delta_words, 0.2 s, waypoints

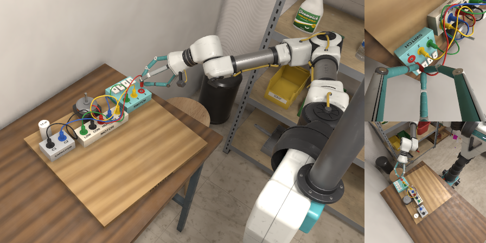R -32 868 977, -72 67 17, -65 -74 16, 12, tips 0 -24 200, 7 -1 196, -6 -1 196. Camera 1807, 10 74 67, 99 -13 0

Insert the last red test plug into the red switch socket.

R down 7 tipaway 1 tipleft 1 open 5t500500500i483499493m517498493
